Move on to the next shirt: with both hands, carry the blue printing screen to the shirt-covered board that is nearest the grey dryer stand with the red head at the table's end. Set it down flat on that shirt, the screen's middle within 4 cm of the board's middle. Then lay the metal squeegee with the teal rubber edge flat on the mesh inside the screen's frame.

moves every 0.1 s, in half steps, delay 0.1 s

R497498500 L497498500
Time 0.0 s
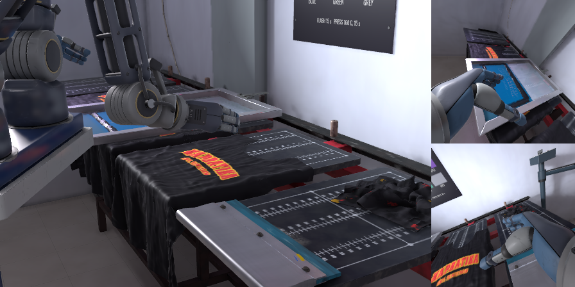C517 R499563504509538592599507487081t513490603i518589604m503590605r489590602e447469470 L405548647587545520533477408080t513510603i518411604m503411605r489410602e397453584

R494500510498498496500 L494502508
R488502527495496493500 L489508522500498503500
R483504546492492491500 L482512540502498504500
R477506562489490485500 L476516553502498504500
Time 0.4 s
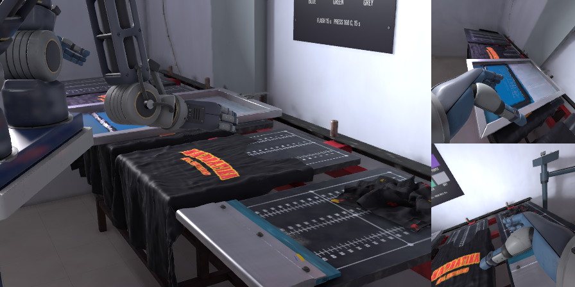C517 R498564510508541591599502490081t513490603i518589604m503590605r489590602e447469472 L403550651586547521534478408080t513510603i518411604m503411605r489410602e398454588

R473508576485488480500 L469522565502496507500
R467512590482484477500 L465526575502496510500
R465514598482482475500 L465528583502494510500
R465514601482482475500e512512570 L463530584502494510500
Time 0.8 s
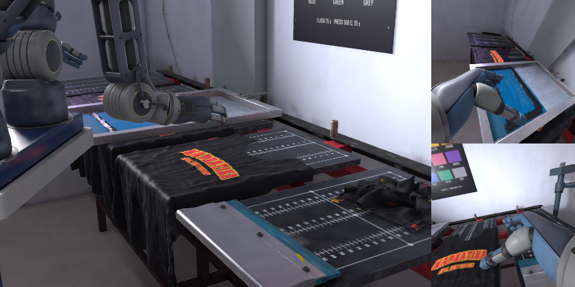C517 R491567528506550586599485502081t513490603i518589604m503590605r489590602e450471482 L396556667582552524538482409080t513510603i518411604m503411605r489410602e399462601

R463514600482482475500 L463530581504494511500
R463514600481482473500 L464530580504494511500
R463514597481482473500 L467530580504494511500
R464512595481482473500 L467530577502494510500
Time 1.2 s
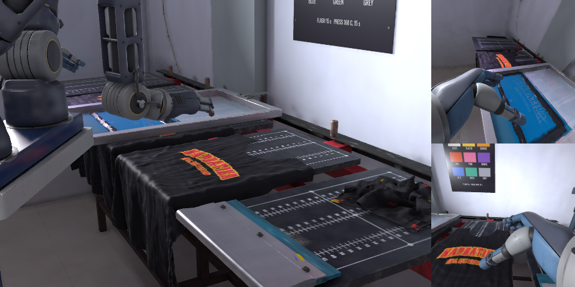C517 R484571549505561579593468518081t513490603i518589604m503590605r489590602e451473498 L389563684577558528542487410080t513510603i518411604m503411605r489410602e399471613

R467512592481482473500 L467530574502496510500
R467514592481482473500 L468530572504496511500
R467516590481482473500e481512575 L469530568504494511500
R466514587481482473500 L470530566502494510500
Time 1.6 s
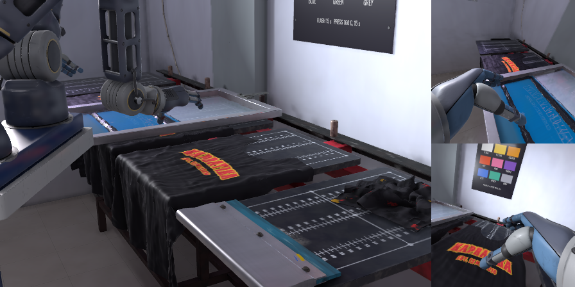C517 R477575568508570571582455535081t513490603i518589604m503590605r489590602e448476513 L382570700571563531546492412080t513510603i518411604m503411605r489410602e399482622

R468514585481482473500 L472530565502494510500
R468514585479482475500t500501500i500499500m500499500r500499500 L473530563504494511500t500499500i500501500m500501500r500501500
R467514582481482473500 L473530561504494511500
R469514581481482473500i500498501 L472530558504494511500i500502501r500501500
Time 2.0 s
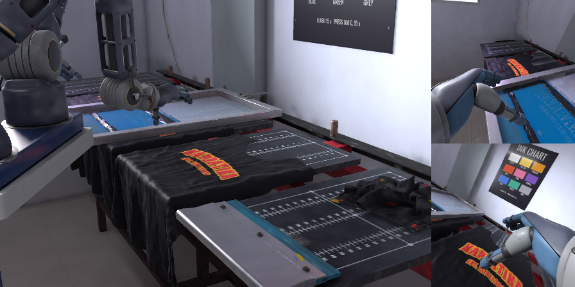C517 R471578586514578562566446553081t513491603i518588604m503589605r489589602e442478526 L377577714565567535550497413080t513509603i518412604m503411605r489411602e398492629

R471514578481482473500t500501501m500498500r500498500 L474530556504494511500t500499501m500502500r500502500
R471514575482482475500t500503501i500498501m500499500r500499500 L475530555502494510500t500497501i500502501m500501500r500501500
R471514572482482475500i500497501m500496500r500497500 L478530552502494510500i500503501m500503500r500503500
R471516572481482473500t500501500i500499500m500499500r500499500 L479530550504494511500t500499500i500501500m500501500r500501500
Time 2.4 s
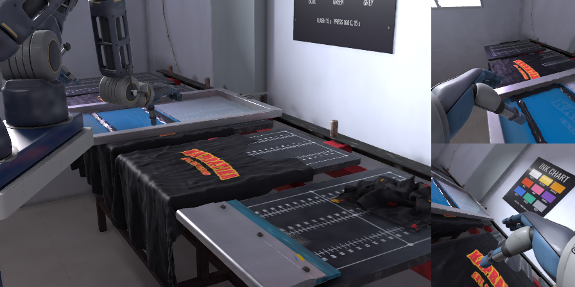C517 R465582603522582553547444568081t513492604i518586605m503587605r490587602e436482537 L371584726558572539553502415080t513507604i518414605m503413605r490413602e396504634

R472514571481482473500t500504501i500499500m500499500r500496500e458516551 L479530547504496511500t500497501i500501500m500501500r500504500
R472514571481482473500t500518503i500492502m500495501r500495500 L478530544504496511500t500482503i500508502m500505501r500505500
R472514568481482473500t500503500i500500499m500495500 L480530543505494509500t500497500i500500499m500505500
R474516565481482473500t500500499i500502499r500497500 L484530541504494508500t500500499i500498499r500504500
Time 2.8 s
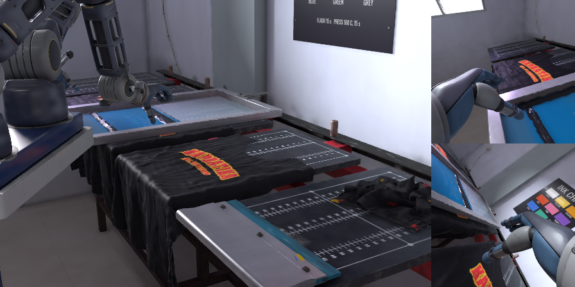C517 R460586618532584544526447581064t513504607i518579607m503583606r490582602e427485547 L367591736551575542556509417065t513497606i518421607m503417606r490418602e394515638

R474516562481482473500t500495498i500504498m500497499r500498500 L483528538502494510500t500504498i500496498m500503499r500502500
R477514559482484475500t500499499i500503498m500498500r500498500 L483528536504496511500i500497498r500502500
R478514552482484477500i500503498 L484526531502496510500i500497498m500502500
R481512541485486480500t500501500i500505498m500499500 L487522525502496507500t500499500i500495498
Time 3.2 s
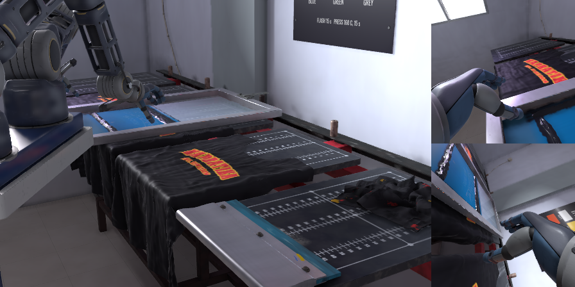C517 R455589630542583538506456590067t513499605i517579607m503580605r490580602e419490554 L364597744544578545557514419067t513501605i517421607m503420605r490420602e391526640

R484508531489490485500t500510501i500502500m500496500 L492516519503496505500t500491501i500497500m500504501
R488504524492492488500t499500500i500503498m500499500 L493512512503498505500t499500500i500497498m500500501
R493502515495494493500t500498499m500501500 L495506506502498504500t500502500m500499500
Rt500495499i500500499 L496502502i500501499
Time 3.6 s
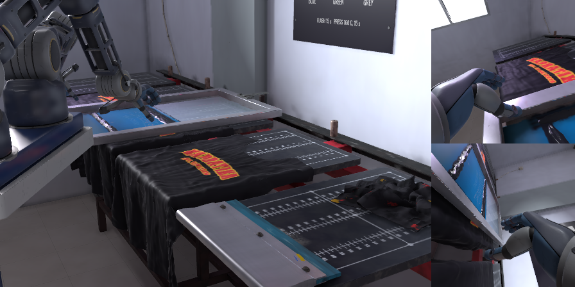C517 R453591636547581535497462592065t512502605i517581606m503578605r490580602e415493557 L362600748540579547558517421065t513499605i517419606m503421606r490420602e389532640

Rt500502500i500501500m500499500 Li500502500
Rt500499500i500498500m500501500
hold
Rm500501500
hold
R498496496 L497494497
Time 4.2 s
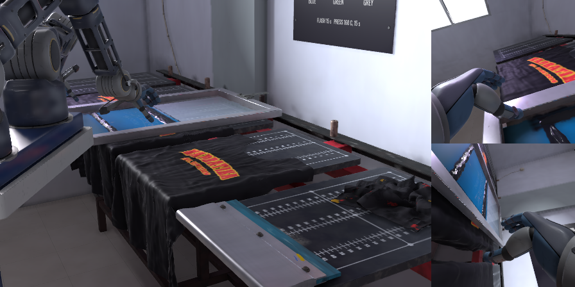C517 R453591636547581535497462592067t512500604i517579605m503579605r490580602e416493557 L362601748540579547559518421067t513500605i517421606m503421605r490420602e389532640

hold
hold
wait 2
R496498499500500497500
R496500502500498494500
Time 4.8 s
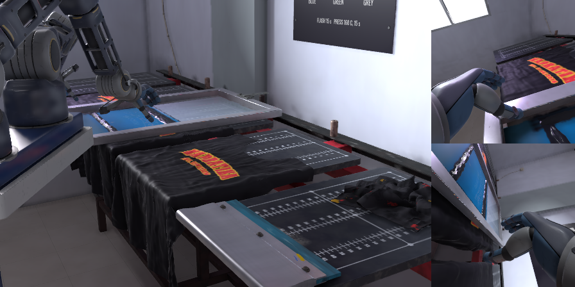C517 R453591636547581535497462592067t512500604i517579605m503579605r490580602e415492557 L362600748540579547558518421067t513500605i517421606m503421605r490420602e389532640

R493502505496494492500e503506503
R491504511496492489500e510508501
R490506515496490486500e512512502
R486508520494488482500e513516503
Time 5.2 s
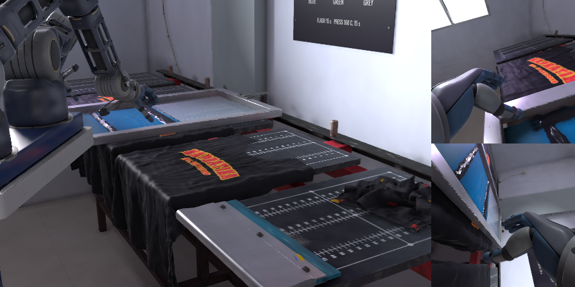C517 R452592638551579535490465593067t512500604i517579605m503579605r490580602e416494558 L362600748540579547558518421067t513500605i517421606m503421605r490420602e389532640

R486506522492486478500e519518503
R487506525493486474500e522520502
R485504527495484472500e522522502
R486502530493482471500e522524502
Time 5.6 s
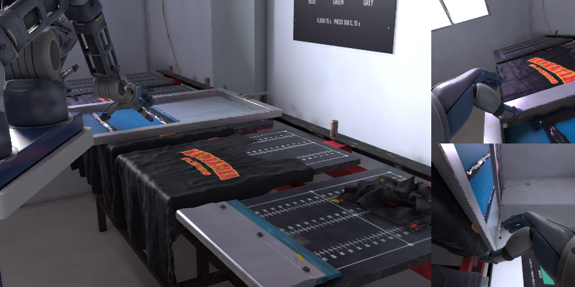C517 R449593643560571537475472593067t512500604i517579605m503579605r490580602e420498559 L362600748540579547558518421067t513500605i517421606m503421605r490420602e389532640

R489498532493484468500e526526501
R489496532493484468500e527526499
R490494534493484468500e527528499
R494494532492488469500e528530498
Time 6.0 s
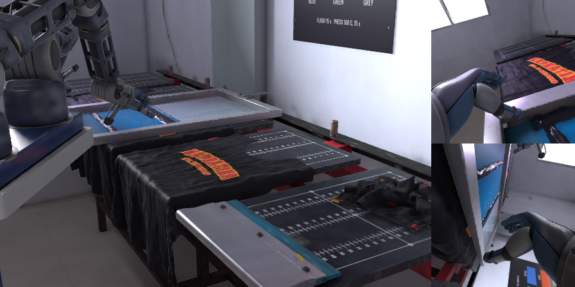C517 R448593651570558542459485590067t512500604i517579605m503579605r490580602e426504559 L362600748540579547558518421067t513500605i517421606m503421605r490420602e389532640

R496492530492490469500e528532498
R500490528493492471500e527534499
R504486527492492472500e528530495
R505488522491496477500e528532495
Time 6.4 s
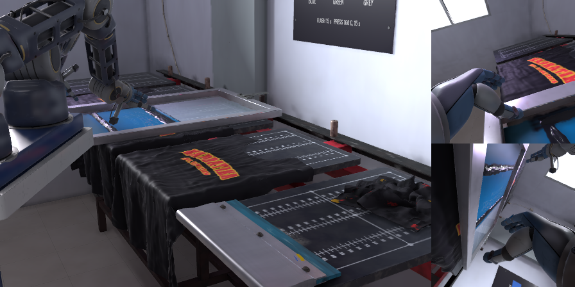C517 R448591658578545544451499587067t512500604i517579605m503579605r490580602e431511558 L362600748540579547558518421067t513500605i517421606m503421605r490420602e389532640

R506494518489500485500e526532493
R500504513488502495500e525536495
R495512509488504505500e522536495
R493516505488506511500e521536494
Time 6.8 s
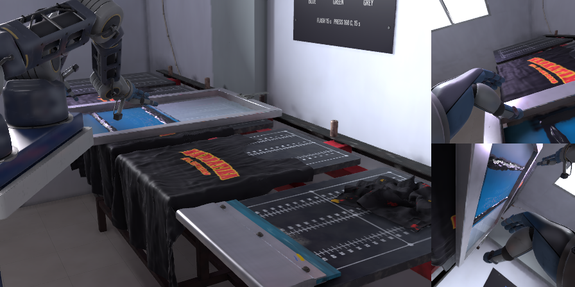C517 R448591661581542540452511587067t512500604i517579605m503579605r490580602e436518557 L362600748540579547558518421067t513500605i517421606m503421605r490420602e389532640

R489518501490506515500e515532497
R484522497490508521500e511528499
R481518497493506520500e508522499
R484514497494504516500e507518498
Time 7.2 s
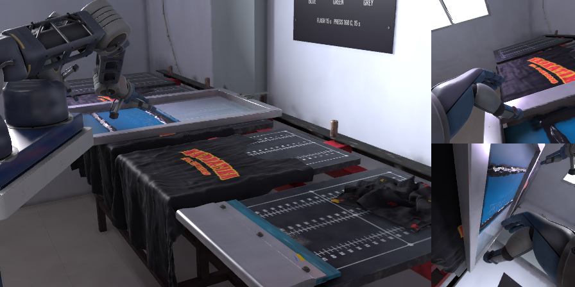C517 R446596662577555532455512589067t512500604i517579605m503579605r490580602e439524557 L362600748540579547558518421067t513500605i517421606m503421605r490420602e389532640

R487510497495502512500e504512498
R491504498
hold
R498498499500500500500
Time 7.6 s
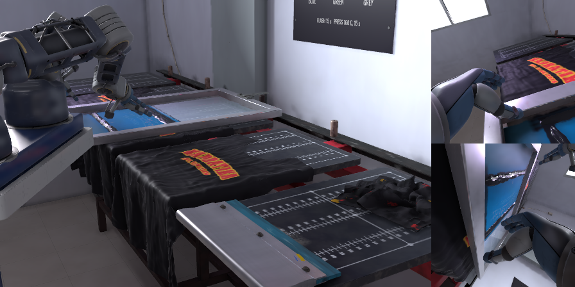C517 R444599662573561529455511589067t512500604i517579605m503579605r490580602e440526557 L362600748540579547558518421067t513500605i517421606m503421605r490420602e389532640

hold
hold
R510502503502496504500t500506500i500496500m500495500r500495500 L503502500t500497500i500504500m500505500r500505500
R522510508505492509500 L509510502
R531522510507486514500i500496500m500495500r500495500e514518493 L512518502t500497500m500505500r500505500
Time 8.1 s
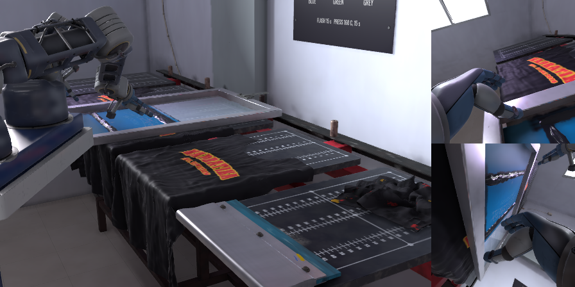C517 R446600663571563532453508588060t512503604i517576605m503576605r490576602e441527556 L363601748540579547558518421061t513498605i517424606m504424605r490424602e390533640

R526530509507484516500t500503500i500496500m500496500r500497500e515526492 L509524502t500497500i500503500m500504500r500503500
R519538505505486512500t500509500i500495500e515540492 L506532502t500497500i500503500
R512544502504492508500t500501500i500498500e512552495 L502536501t500497500i500503500
R502540501502496504500r500499500 L500532500i500501500m500501500
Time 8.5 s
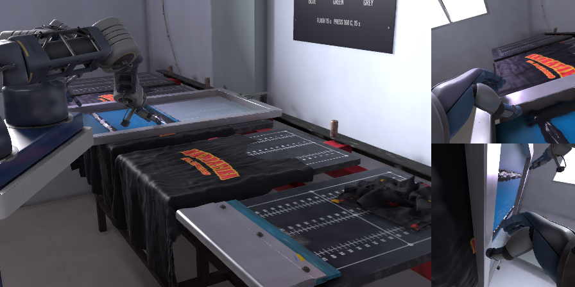C517 R451608665561568541444500583050t513510604i517572605m504572605r490573602e443535555 L365608749540579547558518421055t513495605i517427606m504428605r490427602e389540640

R500534500t500497500 L500526497t500487499i500507499m500505499
R498522499 L500518497t500496500i500502500m500502500
R497512497 L498510499t500486499i500508500m500503500
R498504499 Lt500506500i501497500m500497500
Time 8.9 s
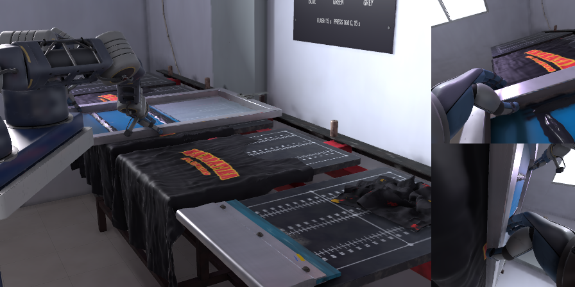C517 R451614665560568541444500583053t512507604i517572605m504572605r490573602e443540555 L365613749540579547558518421043t513487605i517432605m504431605r490427602e388544640

R498500499 L497500497498500499500m500497500
Lt500509500
Rt500505500i500496500m500495500r500495500 Lt500496500i500505500m500505500r500505500
Lt500495500i500505500m500505500
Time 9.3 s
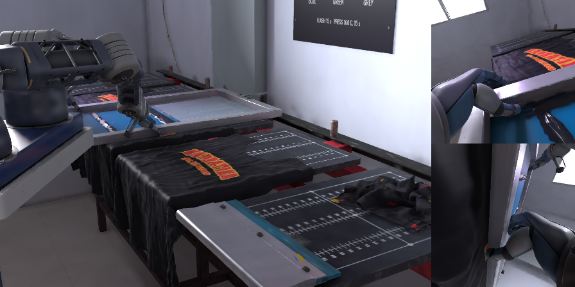C517 R451614665560568541444500583051t512508604i517571605m504571605r490571602e443540555 L365613749540579546558517421050t513492605i518430605m504429605r490428602e387544640

Rt500505500i500496500m500495500r500495500 Li500505500m500505500r500505500
Rt500504500i501495500m500495500r500495500 Lt500496500i500505500m500505500r500505500
Rt500504500i501495500m500495500r500495500 Lt500496500i500505500m500505500r500505500
Rt500504500i500495500m500495500r500495500 Lt500496500i500505500m500505500r500505500
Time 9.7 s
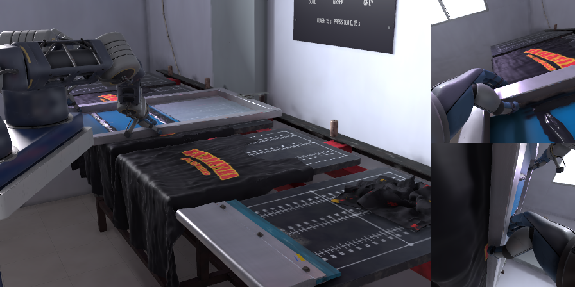C517 R451614665560568541444500583039t513513604i518565605m504564605r490565602e443540555 L365613749540579546559517421037t513486605i518437605m504436605r490435602e387544640

Rt500504500i500495500m500495500r500495500 Lt500496500i499500500m499500500r499500500
Rt500499500i500494500m500495500r500495500 Lt500493499i500503500m500501500r500501500
Rt500499500i500494500m500495500r500495500 Lt502477494i500512497m500506498r500503499
Rt501509499i500495499m500498499r500495500 Lt504464486i500521494m501511497r501506499
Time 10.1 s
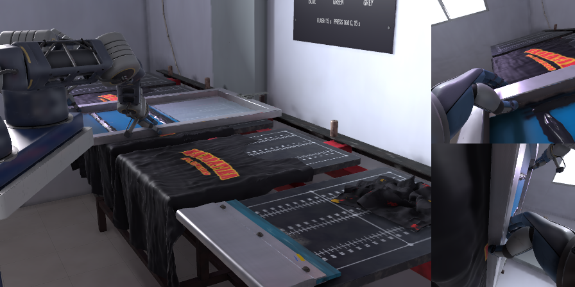C517 R451614665560568541444500583034t513513605i518561606m504560606r490559602e443540555 L365613749540579546558517421033t513483605i518438605m503437605r489436602e387544640

Rt502525493i499487496m500494497 Lt504461483i499523492m500513496r500506499
Rt504539485i499480493m500490496 Lt505461483i499525492m500514496r500506499
Rt504539483i499477491m500488495 Lr500507499
Rt504539483i499475491m500486495r500497500 Lt505462482
Ri500474491 Li498525491
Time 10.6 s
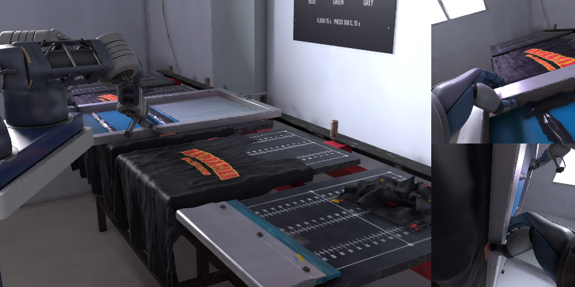C517 R451614665560568541444500583030t513518604i516560605m503560605r489556602e443540555 L365613749541579546558517420030t513482604i519439606m503438605r489436602e387544640

hold
Rm501486495
Rr501492497
R495500496 L496496499
R488496493 L488492495
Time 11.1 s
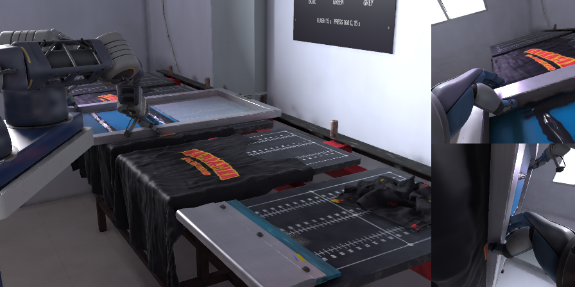C517 R451614665561568541444499583030t514517604i521560606m503559605r490555603e443540555 L365613749541579546558517420030t513482604i518439605m503438605r489436602e387544640

R476492485 L476488488
R461488475 L460486477
R449486465t501540482 L447484466
R441488453e529488475 L441486453
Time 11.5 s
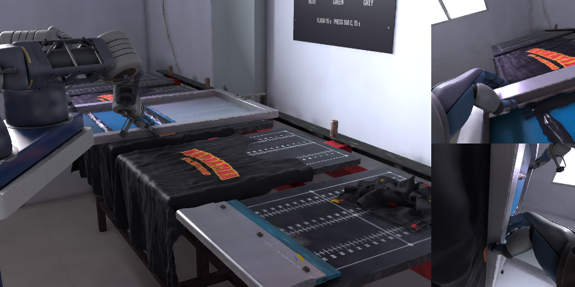C517 R445613662560568541444500583030t515517605i521560606m503559605r490554602e446538552 L359612745541579546558516420030t512482604i518440605m503438605r489437602e386540640

R440492441e533494470 L440492441
R449494431e537496466 L450496432
R461496425e538492464 L461496425
R479496420e542494457 L479496420
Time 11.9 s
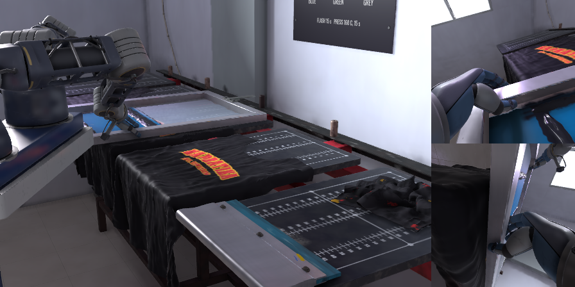C517 R435612649561568541444500583030t515517605i521560606m503559605r490555602e454537545 L348611733541579546558517420030t512482604i518440605m503438605r489437602e385531640

R494496417e545494449 L494496420
R506502421e542498449 L509500424t506460482
R513506432e536502451 L516504435
R512510448i496474490r500502501 L517508452
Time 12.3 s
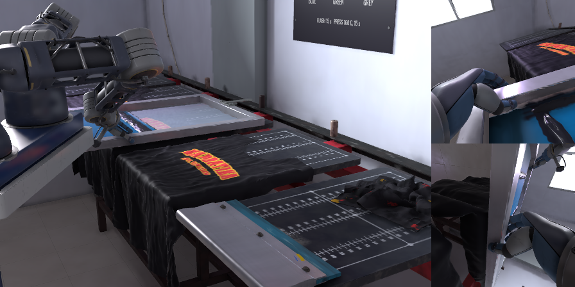C517 R434613633561568541444499583030t514517604i521560606m503559605r490548600e462537535 L347611716540579546559517421030t512482604i518440605m503438605r489437602e390524639

R510510464t500531489i496480493m501490496 L516508469t505469489i499518494m501510497r501505499
R504506480t499511498i498493499m500496499r500501500 L510504485t501489498i500506499m500503499r500502500
Rt500499500i500501500m500501500 Lt500501500i500499500m500499500r500499500
Rt500497500i502503500m500503500r500502500 Lt500503500i500497500m500497500r500497500
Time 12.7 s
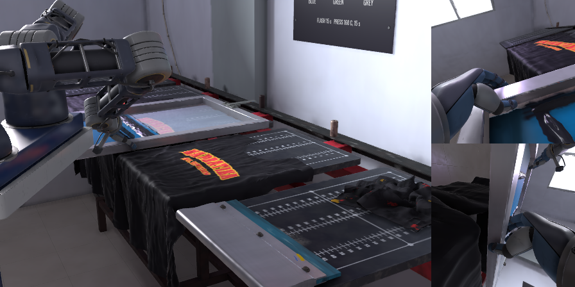C517 R436614627561568542444499583031t514517604i519561606m504560605r490550601e465538531 L350613711541579546558517420031t512483604i518439605m503438605r489437602e392524640

Rt501495500i502504500m500505500r500504500 Lt500504500i500495500m500495500r500495500
Rt500487499i500513499m500514499r500523501 Lt501513499i500487499m500487499r500487500
Rt499490500i499514499m500511500r500525501 Lt501511500i500491500m500492500r500492500
Rt499495500i498513499m500505500r500523500 Lt500506500i500495500m500496500r500497500
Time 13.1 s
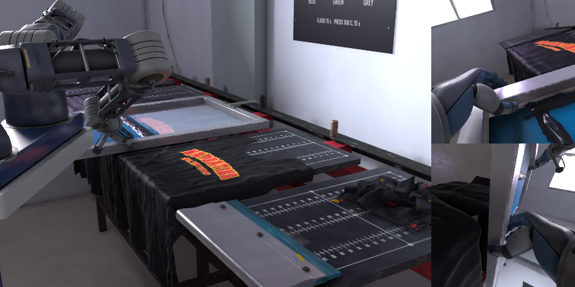C517 R436614627560568541444499583049t514508604i521569606m503570605r490562602e465538531 L350613711541579547558517421050t513492604i518430605m503429605r489427603e393524640

Rt499500500i497508499r500507500 Lt500500501
Ri497502500r500499501 Lt500498500i500501500
Ri499495500
Ri500493501 L498498499
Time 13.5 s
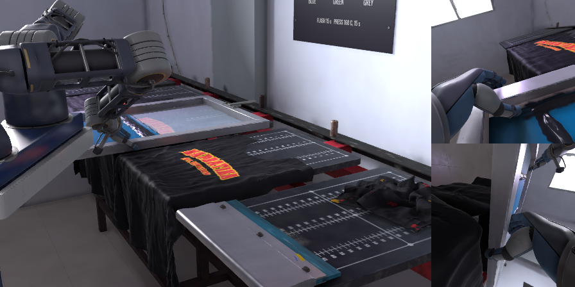C517 R436614627560568541444500583057t513506604i517579605m504572605r490574602e464538531 L350613711540579546558517421054t513494605i518428605m503427605r489427603e393524640

Rr499499500
hold
Rt500501500i500499500
R504496501 L507496504
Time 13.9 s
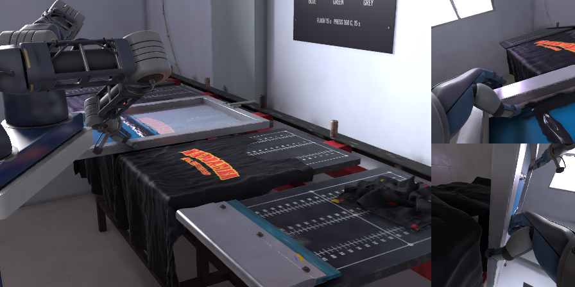C517 R436614627560568541444500583053t513506604i517572606m504572605r489573602e464538531 L350613711540579546558517421053t513494604i518428605m503427605r489427603e393524640

R512492505500500497500 L524492512
R521490510498502496500 L550490524
R525492513498504496500 L573492535
R531494516498506496500 L586496541
